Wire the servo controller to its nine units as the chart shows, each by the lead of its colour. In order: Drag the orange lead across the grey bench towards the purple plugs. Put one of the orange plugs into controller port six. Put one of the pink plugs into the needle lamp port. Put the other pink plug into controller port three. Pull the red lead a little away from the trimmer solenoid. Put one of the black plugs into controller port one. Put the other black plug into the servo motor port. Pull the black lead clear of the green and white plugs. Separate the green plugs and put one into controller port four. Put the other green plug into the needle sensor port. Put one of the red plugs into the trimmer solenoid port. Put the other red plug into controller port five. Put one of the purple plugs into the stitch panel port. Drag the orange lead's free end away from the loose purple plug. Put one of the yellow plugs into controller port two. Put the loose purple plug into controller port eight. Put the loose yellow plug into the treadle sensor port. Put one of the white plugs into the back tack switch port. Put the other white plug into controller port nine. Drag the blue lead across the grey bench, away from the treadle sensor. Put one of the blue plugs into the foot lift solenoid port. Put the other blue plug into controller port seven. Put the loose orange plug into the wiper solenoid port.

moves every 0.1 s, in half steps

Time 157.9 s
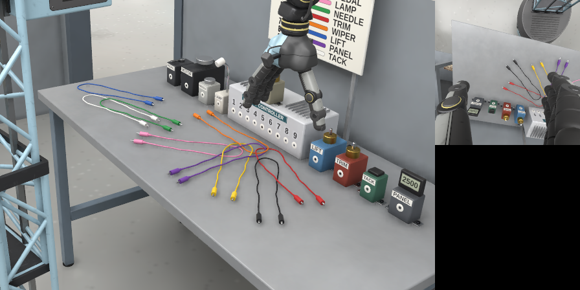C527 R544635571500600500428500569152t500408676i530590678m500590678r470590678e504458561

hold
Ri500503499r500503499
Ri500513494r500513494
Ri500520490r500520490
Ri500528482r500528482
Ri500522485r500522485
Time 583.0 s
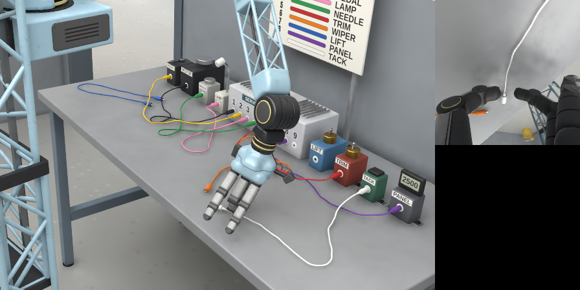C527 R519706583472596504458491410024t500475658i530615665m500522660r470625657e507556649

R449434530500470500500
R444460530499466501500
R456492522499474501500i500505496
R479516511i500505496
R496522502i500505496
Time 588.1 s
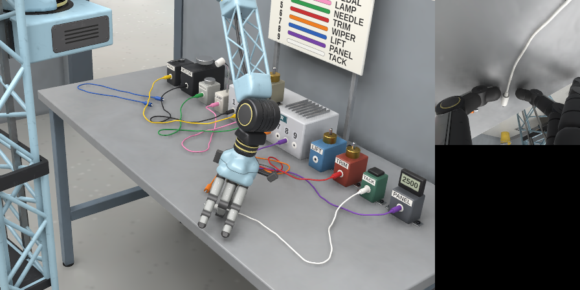C527 R511716588472596498480492402027t500474657i530625656m500525660r470625657e500560658

Rm500498500
R497502503
R488502505t500496503
R479502508t500497503
R482504505t500499503
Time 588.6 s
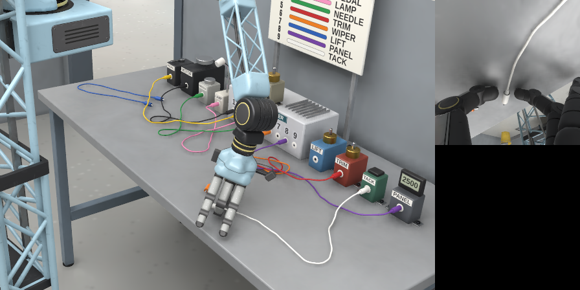C527 R509715589472596498479492402028t500471658i530625656m500523660r470625657e499559658

R492504503
Rt500500503
Rt500501502
Rt500501501m500498500
Rt500505500m500495500
R496506499t500505499m500495500
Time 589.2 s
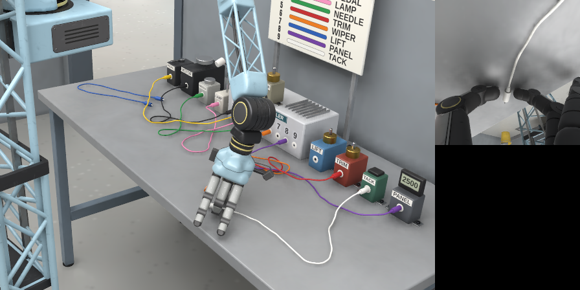C527 R508715590472596498480492402022t500475658i530625656m500520660r470625657e499559659

R496506499m500495500
R496508499t500503500m500495500
R499508499t500503501m500495500
R499508499m500495500
Rt500503501m500495500
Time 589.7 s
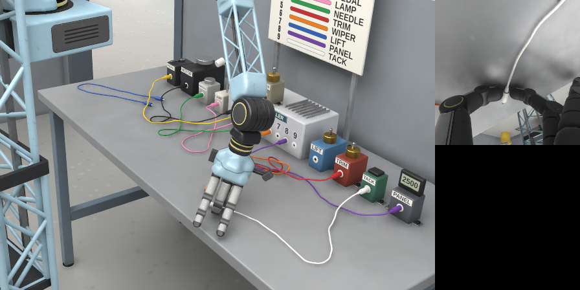C527 R508716590472596498480492402010t500480656i530625656m500513660r470625657e499559659

Rm500498500
R499506499t500501500i500499501m500495497r500499501
Rt500506497i500496504m500486491r500494505
Rt500512494i500492507m500478485r500493506
Rt500513493i500491508m500478485r500493506
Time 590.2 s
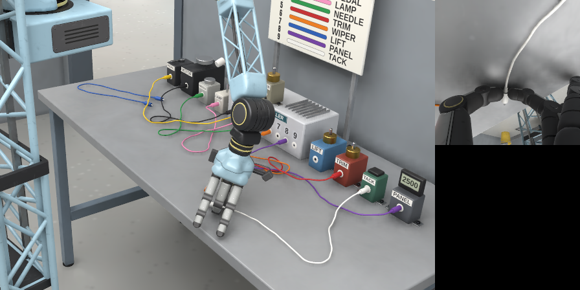C527 R508716590472596498480492402006t500481656i530621661m500510658r470619661e499559659

Rt500514493i500492507m500478486r500492506
Rt500515493i500491507m500478487r500492506
Ri500507494r500508493
R499504499t500514493i500512489r500512490
Rm500478486
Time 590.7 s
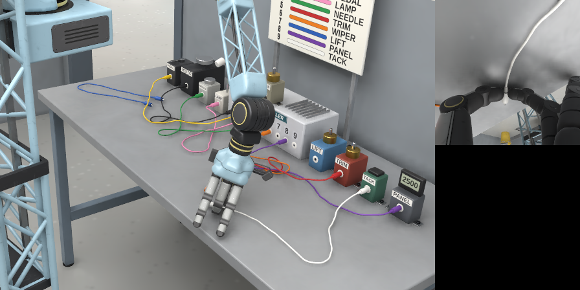C527 R508716590472596498480492402006t500481656i530623658m500510659r470623659e499559659

Ri500507493
Ri500501499
Rr500501499
Ri500499500
hold
hold
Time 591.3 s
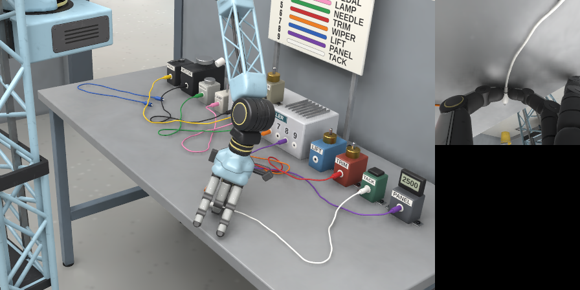C527 R508716590472596498480492402006t500481656i530620661m500510659r470626656e499559659

hold
R499488499
R499466499
R503434505499506501500
R511414515499516501500
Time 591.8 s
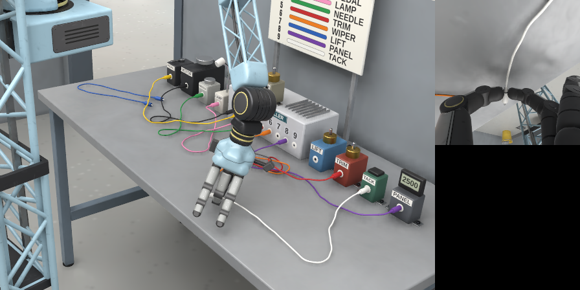C527 R508706590472596498477491403006t500481657i530619662m500510659r470626656e498553660

R523424531497536500500
R534448546497554500500
R538472556496564502500e492474506
R539486559496568502500
R540496560496568502500
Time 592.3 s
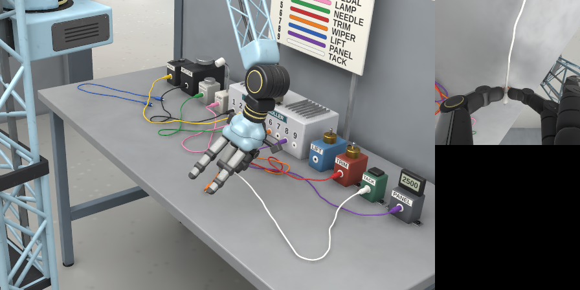C527 R517696604473596508432487428006t500481657i530619662m500510659r470626656e495542661

R540498560497568503500
R540500560497566503500
R539500562497566503500
R536502562499568501500
R536502562499568501500e495494503
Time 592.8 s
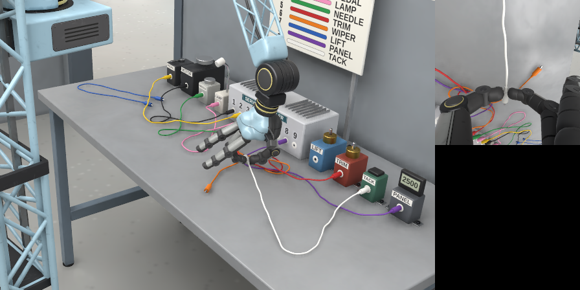C527 R527697620479596520403483481005t500481657i530619662m500510659r470626656e495539661

R533504562499568504500
R530504565499566504500
R530504565500566503500
R530504565502566504500
R530506568502566504500
